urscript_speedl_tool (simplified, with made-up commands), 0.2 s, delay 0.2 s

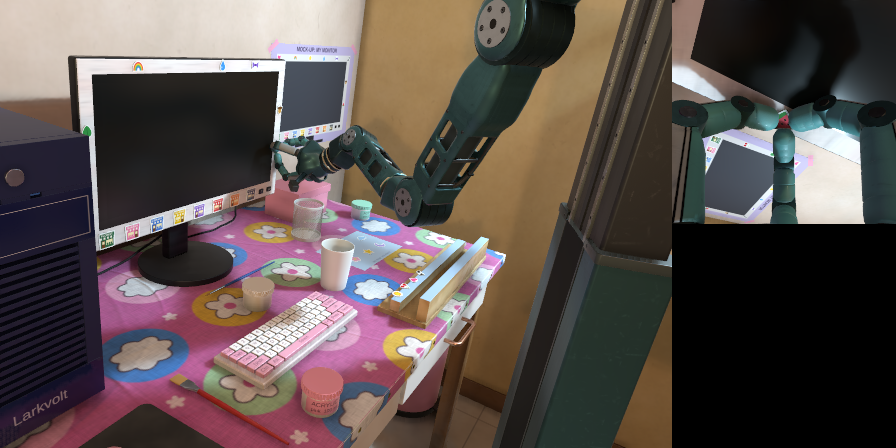R -118 306 1252, -85 -2 53, 2 -100 -1, 10, tips 0 -14 137, 12 7 136, -11 7 137. Base. Camera 548, 4 36 93, 99 -11 0

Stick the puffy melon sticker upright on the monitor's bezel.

speedl(in_tool([0.000, 0.000, 0.000, 0.00, 0.00, 0.00]), a=5)
rq_move(235)
set_thumb([0.000, -0.025, 0.015])
set_index([0.030, 0.020, 0.020])
set_middle([-0.030, 0.020, 0.015])
set_base([0.000, 0.000, 0.00])
